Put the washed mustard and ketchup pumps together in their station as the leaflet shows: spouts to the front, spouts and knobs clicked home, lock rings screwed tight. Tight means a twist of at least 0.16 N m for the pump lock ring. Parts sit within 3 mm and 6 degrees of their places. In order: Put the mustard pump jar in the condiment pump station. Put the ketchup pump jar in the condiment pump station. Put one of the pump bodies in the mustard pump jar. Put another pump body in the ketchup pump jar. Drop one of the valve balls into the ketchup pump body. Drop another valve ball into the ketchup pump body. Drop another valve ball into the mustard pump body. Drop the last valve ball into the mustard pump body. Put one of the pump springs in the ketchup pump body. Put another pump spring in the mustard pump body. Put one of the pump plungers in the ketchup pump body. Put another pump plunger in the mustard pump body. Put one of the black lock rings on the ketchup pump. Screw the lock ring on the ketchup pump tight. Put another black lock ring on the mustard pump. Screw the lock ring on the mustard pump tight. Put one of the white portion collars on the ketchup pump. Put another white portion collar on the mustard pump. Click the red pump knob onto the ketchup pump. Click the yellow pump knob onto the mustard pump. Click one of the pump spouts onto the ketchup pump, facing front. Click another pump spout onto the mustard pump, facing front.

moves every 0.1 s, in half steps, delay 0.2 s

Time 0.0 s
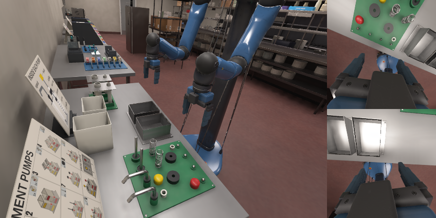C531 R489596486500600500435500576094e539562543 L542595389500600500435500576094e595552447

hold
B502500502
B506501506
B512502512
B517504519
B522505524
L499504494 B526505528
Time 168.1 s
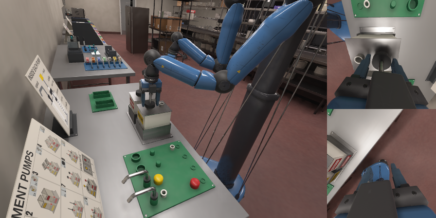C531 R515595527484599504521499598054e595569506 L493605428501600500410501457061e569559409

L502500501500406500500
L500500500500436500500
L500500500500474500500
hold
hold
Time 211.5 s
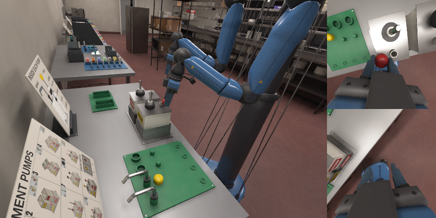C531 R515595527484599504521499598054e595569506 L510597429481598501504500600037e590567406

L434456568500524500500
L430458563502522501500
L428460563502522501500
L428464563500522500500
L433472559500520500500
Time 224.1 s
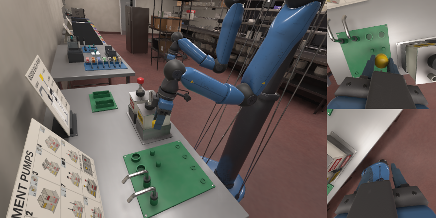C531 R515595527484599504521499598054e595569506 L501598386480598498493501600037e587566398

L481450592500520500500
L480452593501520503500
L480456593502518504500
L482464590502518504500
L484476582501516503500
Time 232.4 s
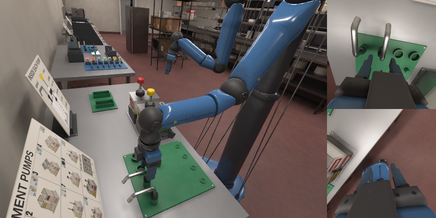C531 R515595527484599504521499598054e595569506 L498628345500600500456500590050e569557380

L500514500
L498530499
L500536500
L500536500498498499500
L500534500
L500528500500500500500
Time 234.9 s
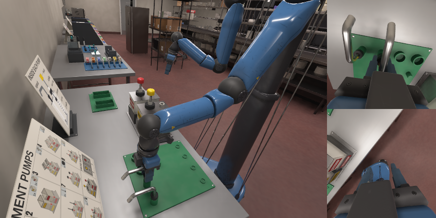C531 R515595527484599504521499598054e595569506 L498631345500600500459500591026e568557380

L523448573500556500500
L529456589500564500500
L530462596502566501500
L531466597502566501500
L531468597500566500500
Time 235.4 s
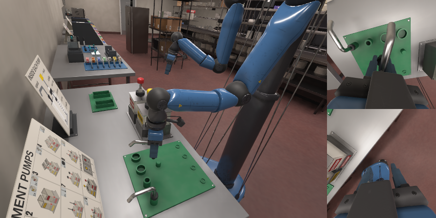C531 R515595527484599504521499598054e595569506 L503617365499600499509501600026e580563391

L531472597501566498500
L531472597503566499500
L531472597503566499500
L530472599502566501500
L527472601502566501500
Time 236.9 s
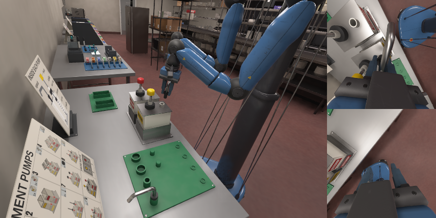C531 R515595527484599504521499598054e595569506 L509592445491599507591511459026e582564412

L438488577494562494500
L443504573495558490500
L450522561493552489500
L469534539495540492500
L485538517499526497500
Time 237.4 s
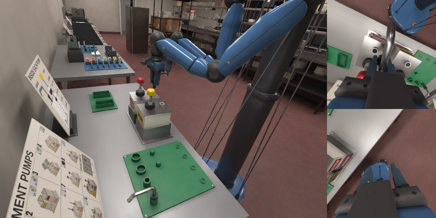C531 R515595527484599504521499598054e595569506 L493592466503600503555501417026e560550426

L498524503500512500500
L501506498
hold
hold
L500500500500500500500
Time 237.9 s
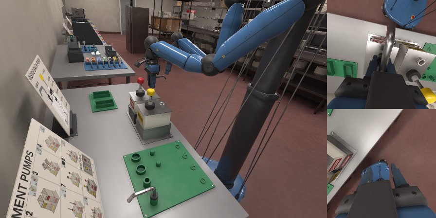C531 R515595527484599504521499598054e595569506 L491597468505600502545500411026e558548428

hold
L500500500
hold
hold
L500506500
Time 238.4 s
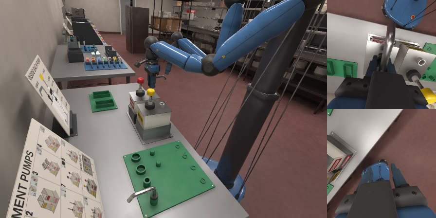C531 R515595527484599504521499598054e595569506 L491598468505600502545500411026e558548428

L500514500
L500518500
L500520500
L500526500
L500534500
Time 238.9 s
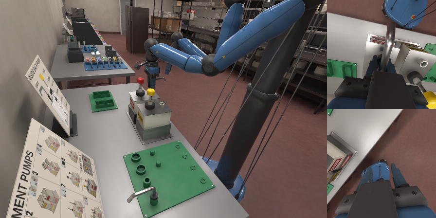C531 R515595527484599504521499598054e595569506 L491601468505600502545500411026e558548428

L501532498
L501526498
L500526500
L500528500500500500500
hold
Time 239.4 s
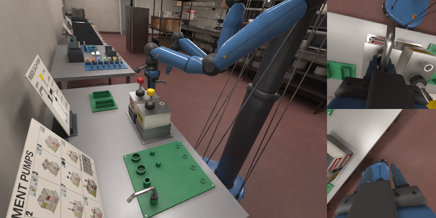C531 R516594527484599504521499598054e595568506 L491605468504600502545500411026e558548428

L501526498
hold
hold
L500516500
L500508500
L500498500
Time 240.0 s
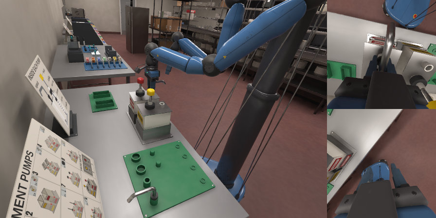C531 R516594527484599504521499598054e595569506 L491605468504600503545501411026e558549428

L500490500
L500488500
hold
hold
hold
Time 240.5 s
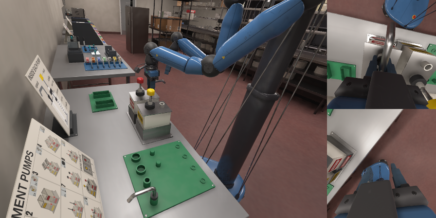C531 R515595527484599504521499598054e595569506 L491604468505600503545500411026e559549428

hold
hold
L500502500
L500508500
hold
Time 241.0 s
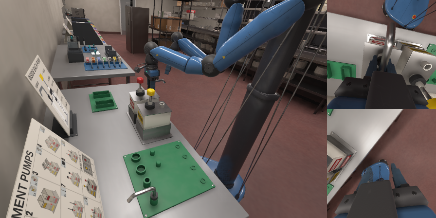C531 R515595527484599504521499598054e595569506 L491604468504600502545500411026e559549428

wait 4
L501502498
hold
hold
L501504498501500498518
hold
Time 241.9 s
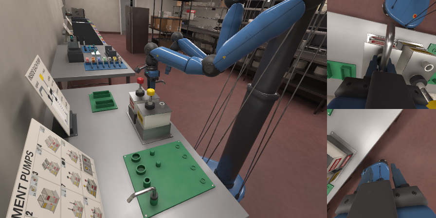C531 R515595527484599504521499598054e595569506 L491605468504600502545500411026e559549428

hold
hold
hold
L499498502500500500500
hold
hold
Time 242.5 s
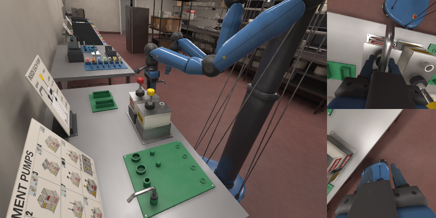C531 R515595527484599504521499598054e595569506 L491606468504600503545500411044e559549428

hold
hold
L501478498501500503505
L501454498503498507500
L500436496506486509500
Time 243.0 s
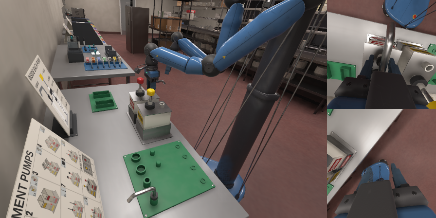C531 R515595527484599504521499598054e595569506 L491605468504600502545500411044e559549428

L499422490507470511500
L499416471508458514500
L498418450510450514500
L495436424512444515500
L493456409510444514500
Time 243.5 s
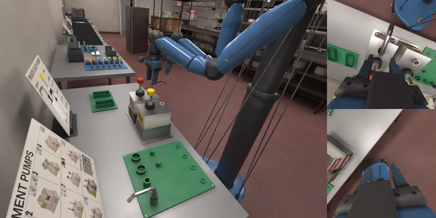C531 R515595527484599504521499598054e595569506 L491585463491599508565512425049e564554423

L493476397509444508500
L493492394507444504500
L494504393504444500500
L494508393503444499500
L493510394503444499500
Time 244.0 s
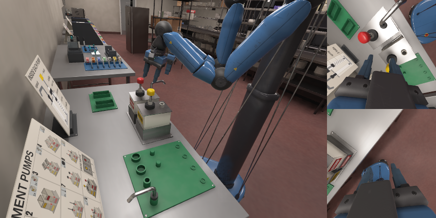C531 R515595527484599504521499598054e595569506 L489577437478597509592524469049e570559411

L493512394504444498500
L495512394505446496500
L495514394503446495500
L497516395501444494500
L502516395501444494500
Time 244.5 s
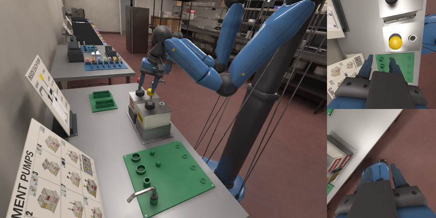C531 R515595527484599504521499598054e595569506 L488580408478597501595522521049e571560402

L505520397503446492500
L508522397504446490500
L511526399504444490500
L517530400505444489500
L522532403504446486500
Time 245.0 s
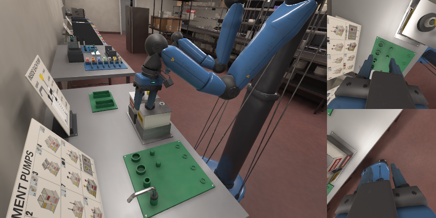C531 R515595527484599504521499598054e595569506 L489585379487599495573513567049e568559393

L526536405505446484500
L531540409505446484500
L533542412505446484500
L535548418502446489500
L533554420500446496500
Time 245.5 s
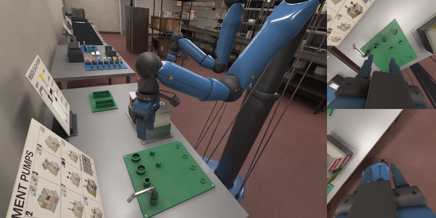C531 R515595527484599504521499598054e595569506 L496596353504600497530501595049e565556382

L532564426499446497500
L528572435499446497500
L522580450499448497500
L515582465498452499500
L506570483498466499500
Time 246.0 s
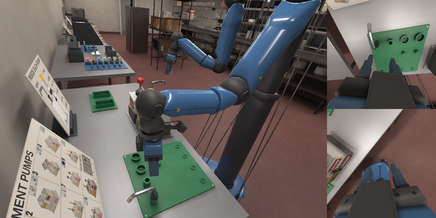C531 R515595527484599504521499598054e595569506 L504614333509600503478500598049e566553373

L500550496500480500500
L500526500
L500508500499498502500
hold
hold
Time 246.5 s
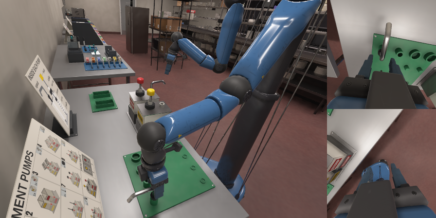C531 R515595527484599504521499598054e595569506 L506628329509599505456500590049e565552370

hold
hold
hold
L500514500
L500528500
L500534500
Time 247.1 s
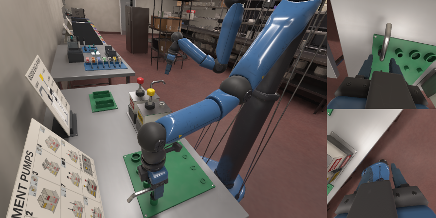C531 R515595527484599504521499598054e595569506 L505629329509600504456500590049e564551370

L500536500
L500534500
L500528500
L502516501
hold
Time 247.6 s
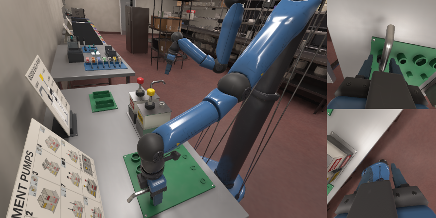C531 R515595527484599504521499598054e595569506 L505638329509599505456500590049e561548368

hold
hold
hold
L500500500500500500460
L500500500500500500460
L500498500500500500460
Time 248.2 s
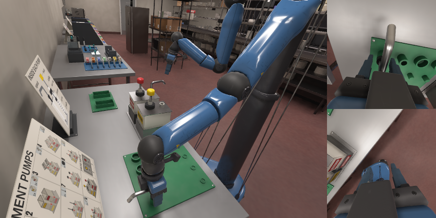C531 R515595527484599504521499598054e595569506 L506639329509600504456500590049e561548368

L500498500500500500460
L500500500500500500468
hold
hold
hold
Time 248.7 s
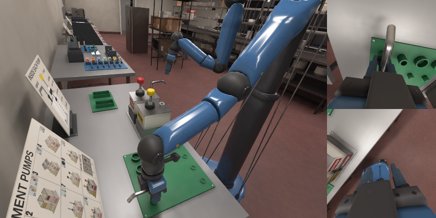C531 R515595527484599504521499598054e595569506 L506639329509600504456500590026e561548368

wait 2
L498480499
L498458499500502500500
L499444506500514500500
L498440518500528500500
L500442545500548500500
L501446571500566500500
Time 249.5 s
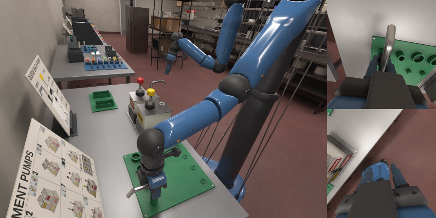C531 R515595527484599504521499598054e595569506 L505630330509600504463500593026e565552372

L503454586500576500500
L501458593500578500500
L502464595502578501500
L504468596502580501500
L505470595502580501500
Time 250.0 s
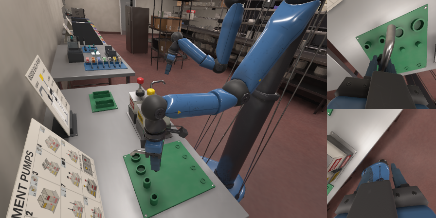C531 R515595527484599504521499598054e595569506 L505616350508600497526501597026e574561386

L503470594502578501500
L502470595503578499500
L504472596503578499500
L505472595503578499500
L503470594502578501500
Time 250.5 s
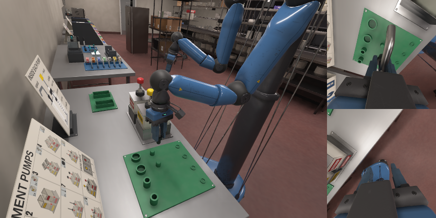C531 R515595527484599504521499598054e595569506 L506608376504600493585500553026e582564396

L503472594502576504500
L505472595501576506500
L506472593500578507500
L504472592500578507500
L503474594501576506500
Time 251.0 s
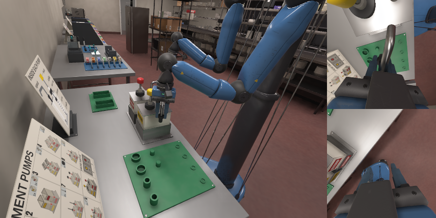C531 R515595527484599504521499598054e595569506 L507600402496600493598503482026e586566402

L503478594501576503500
L501484593499574497500
L499494584498566492500
L499510558499548490500
L497520531498530492500
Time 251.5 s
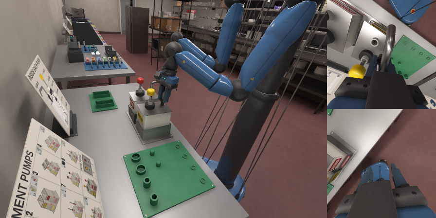C531 R515595527484599504521499598054e595569506 L508594428491600498562504421026e584565408

L500516512499514494500
hold
hold
hold
hold
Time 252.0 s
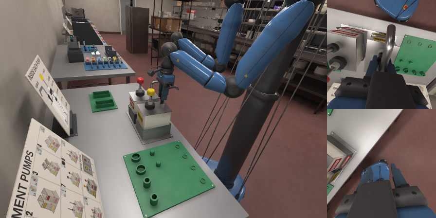C531 R515595527484599504521499598054e595569506 L508598434496600498545500411026e582564410

hold
hold
L500506500
L501514498
L501518498
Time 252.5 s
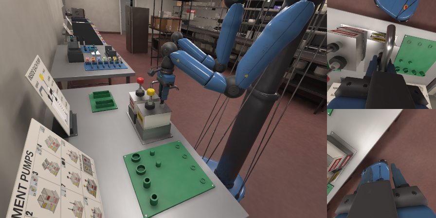C531 R515595527484599504521499598054e595569506 L508598434496600498545500411026e582564410

L500520500
L500526500
L502532501
L502532501
L500528500
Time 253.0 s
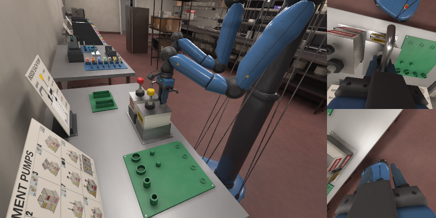C531 R515595527484599504521499598054e595569506 L508604434496600498545500411026e583565409

L501530498
hold
hold
hold
hold
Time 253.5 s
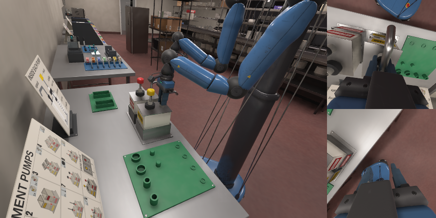C531 R516594527484599504521499598054e596568506 L508605434494600498545501411026e584565409

hold
L501516498
L501508498
L500498500
L501492498
L501490498
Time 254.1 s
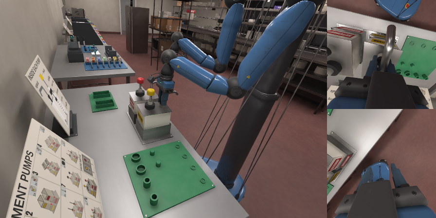C531 R515595527484599504521499598054e595569506 L508605434495600498545500411026e584565409

hold
L502492501
hold
hold
hold
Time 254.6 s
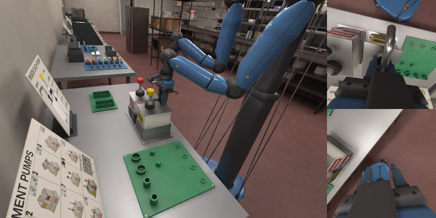C531 R515595527484599504521499598054e595569506 L508605434496600498545500411026e583565409

hold
L503502499
L503506499
L503506499
hold
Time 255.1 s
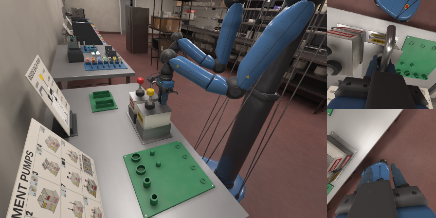C531 R515595527484599504521499598054e595569506 L508605434495600498545500411026e584565409

hold
hold
L500502500500500500518
hold
hold
hold
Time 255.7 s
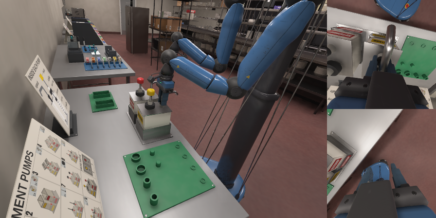C531 R515595527484599504521499598054e595569506 L508605434495600498545500411026e584565409

hold
hold
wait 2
L501480498
L501458498501500503500
L500438500504498512500
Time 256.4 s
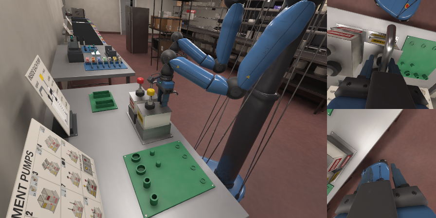C531 R515595527484599504521499598054e595569506 L508605434495600498545500411044e584565409

L502424501508496521500
L504412498511494528500
L503404495513492532500
L505402489512490533500
L508406484510490532500
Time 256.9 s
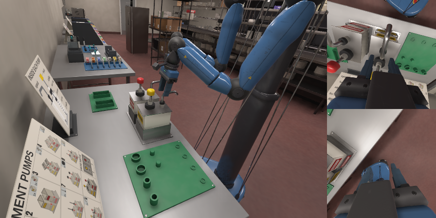C531 R515595527484599504521499598054e595569506 L508585434478597504547515413044e588566407

L513426471507490523500
L520452456504492512500
L528486440502492504500
L532510430500492500500
L528520440499494497500
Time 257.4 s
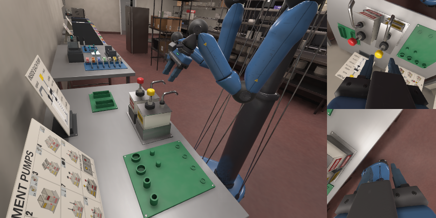C531 R515595527484599504521499598054e595569506 L512566426457590508549531419044e595568404

L522518457499496497500
L511510479
hold
L499500502
hold
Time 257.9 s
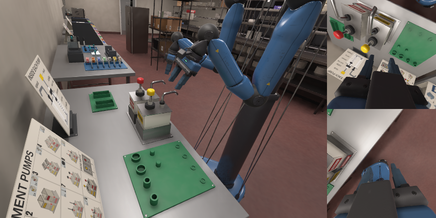C531 R515595527484599504521499598054e595569506 L518570414458590507553531421044e603568401

hold
hold
hold
hold
hold
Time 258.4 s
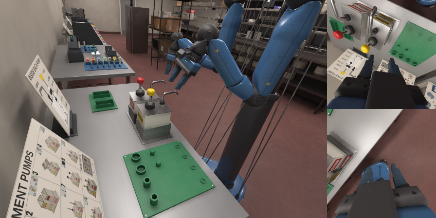C531 R515595527484599504521499598054e595569506 L518570414458591506553530421044e603568401

hold
hold
hold
hold
hold
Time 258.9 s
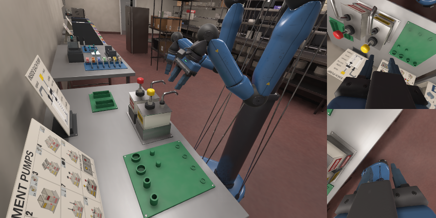C531 R515595527484599504521499598054e595569506 L518570414458591506553530421044e603568401

hold
hold
hold
hold
hold
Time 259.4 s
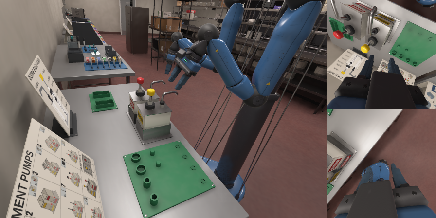C531 R515595527484599504521499598054e595569506 L518570414458591506553530421044e603568401

done
